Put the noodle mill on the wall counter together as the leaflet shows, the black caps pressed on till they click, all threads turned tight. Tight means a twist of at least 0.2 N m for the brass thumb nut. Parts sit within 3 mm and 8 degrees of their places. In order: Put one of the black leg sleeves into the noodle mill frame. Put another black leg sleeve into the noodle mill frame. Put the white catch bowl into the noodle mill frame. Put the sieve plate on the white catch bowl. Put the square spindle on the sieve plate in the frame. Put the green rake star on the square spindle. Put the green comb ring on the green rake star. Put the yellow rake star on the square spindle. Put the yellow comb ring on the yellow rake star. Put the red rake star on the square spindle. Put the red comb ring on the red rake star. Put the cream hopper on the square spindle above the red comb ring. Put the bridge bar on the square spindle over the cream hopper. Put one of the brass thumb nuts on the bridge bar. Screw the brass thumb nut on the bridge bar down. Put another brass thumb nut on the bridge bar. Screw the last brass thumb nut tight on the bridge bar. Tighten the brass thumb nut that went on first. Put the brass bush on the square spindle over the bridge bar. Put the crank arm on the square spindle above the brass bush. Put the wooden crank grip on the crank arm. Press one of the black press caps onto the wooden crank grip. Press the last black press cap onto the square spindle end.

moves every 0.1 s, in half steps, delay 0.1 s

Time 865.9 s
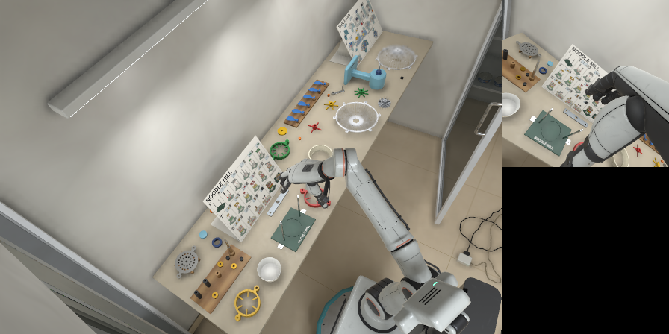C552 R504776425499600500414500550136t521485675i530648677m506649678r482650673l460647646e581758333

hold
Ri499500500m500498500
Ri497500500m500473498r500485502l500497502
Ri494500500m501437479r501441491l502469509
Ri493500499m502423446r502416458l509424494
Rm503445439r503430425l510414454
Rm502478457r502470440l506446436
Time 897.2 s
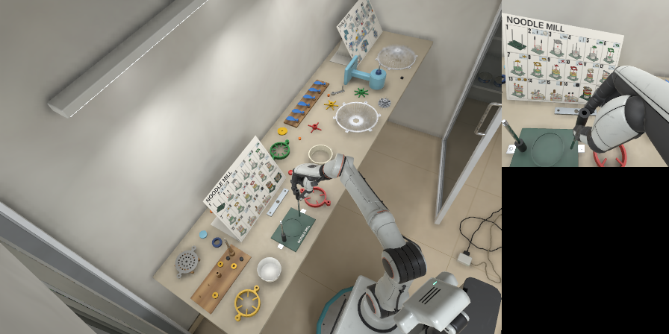C552 R499825458470593477441501580003t522548676i522583678m509564589r485561579l469559572e571756351

hold
R504498498
hold
R503498500
hold
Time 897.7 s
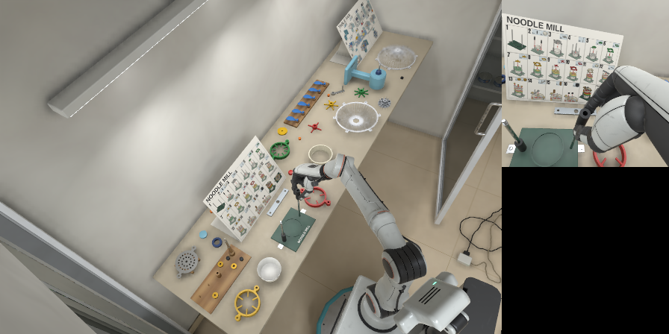C552 R499825458470593477441501580003t522549676i522583678m509564589r485561579l469559572e571756351

hold
R500500500
hold
hold
R500500497
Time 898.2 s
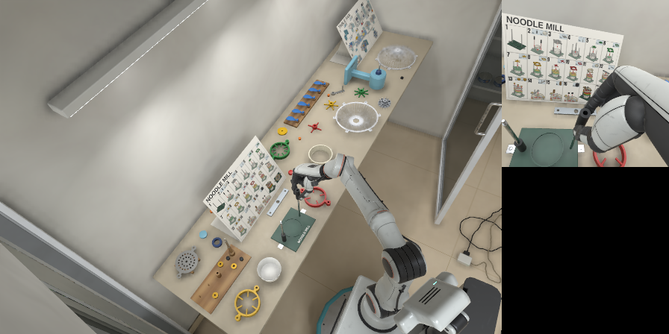C552 R499825458470593477441501580003t522549676i522583678m509564589r485561579l469559572e571756351

R500504497
hold
hold
hold
R501514499
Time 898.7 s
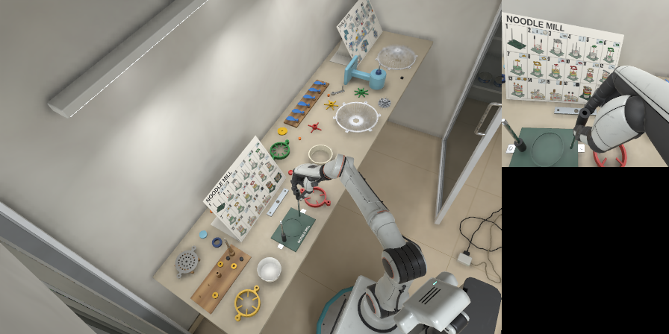C552 R499825458470593477441501580003t522549676i522583678m509564589r485561579l469559572e571756351

R501530499
R501550499
R501562499
R501572499
R501580499
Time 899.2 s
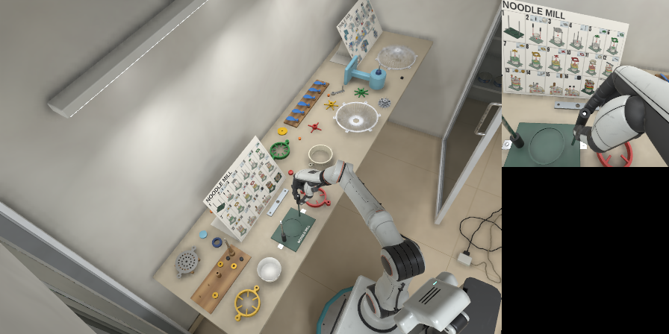C552 R499837458470593477440501580003t522549676i522583678m509564589r485561579l469559572e571756353

R501580499
R501580499
R501578499
R501572499
R501556499
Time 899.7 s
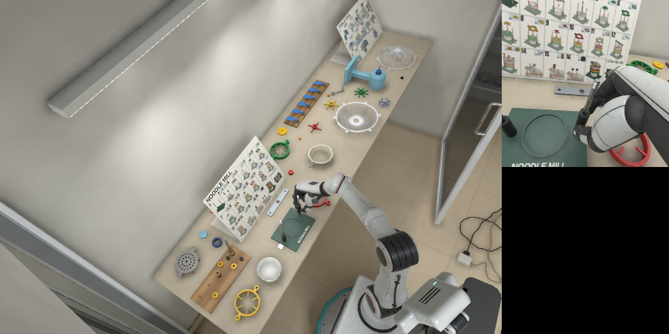C552 R499859458470592477440501580003t522549676i522583678m509564589r485561579l469559572e569756360

R501542496
R501528499
R501518499
R501508499500500500500
Rt501512496i502488496
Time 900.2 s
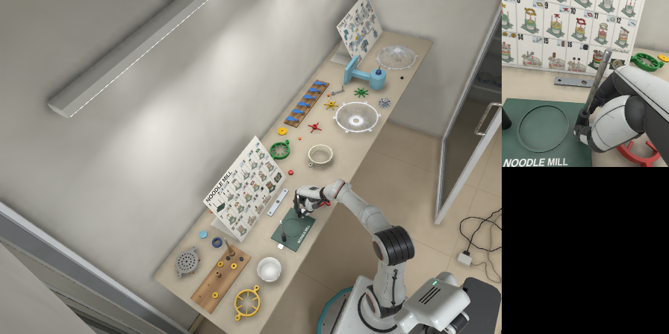C552 R499868458470592477441501580003t522549676i522583678m509564589r485561579l469559572e567757365

R501500499t501504499i501496499
Rt500499500i500501500
Rt500499500i500501500
Rt500498500i499501500
Rt500498500i499502500
Rt500494500i499506500m500499502r500499502l500499502
Rt500493500i499510499m500500503
Ri500507500m500498510r500497508l501497507
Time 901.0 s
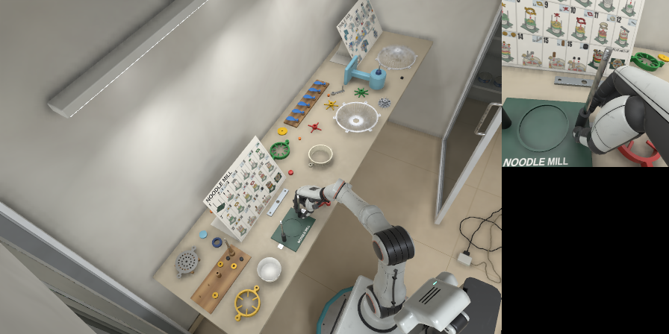C552 R499868458470592477441501580009t522545676i522587678m509563589r485561580l469559572e567757365

Ri500503500m500499507r500498506l501498504
Rm499499510l501498508
Rm499500507r500500503
Rm500500507r500500503l501499505
Rr500500503
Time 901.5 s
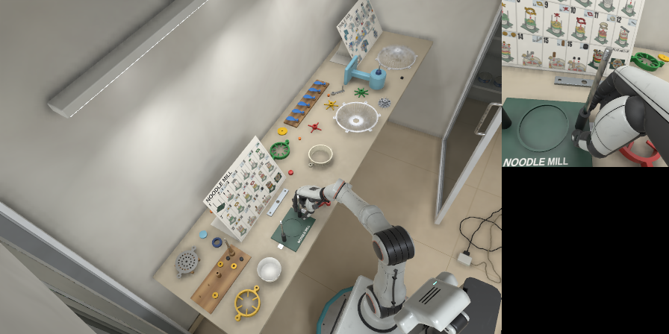C552 R499868458470592477441501580017t522539676i522595678m509561602r486558588l469556582e567757365

Rm500501502r500500503l501500502
R501498499r500500503
R504490501
R509482505r500499502
R516474510
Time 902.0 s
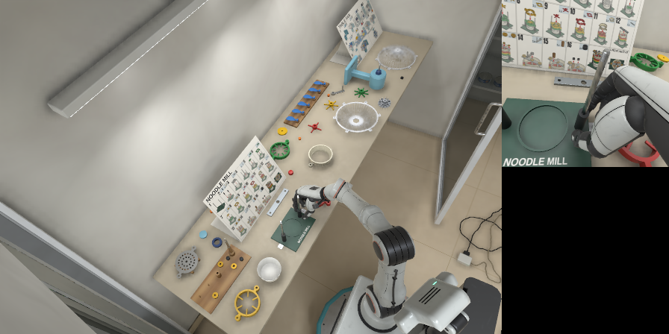C552 R499867458470592477441501580018t522539676i522594678m509562605r486558593l470555585e567757365

R517472511
R514474511
R510482507
R506490503
hold
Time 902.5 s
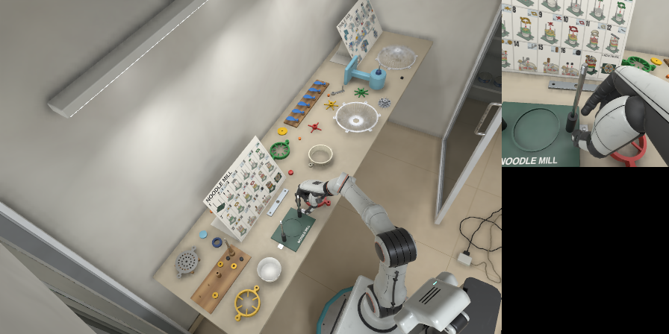C552 R503861461470592477441501580018t522539676i522594678m509562605r486557594l470555585e568757363

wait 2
Rt500498501i500502501m500500501
Rt499487503i500513502m499501515
Rt500472503i504532503m498513544
Rt500457500i509543500m497551566
Rt501464498i510536497m500581553
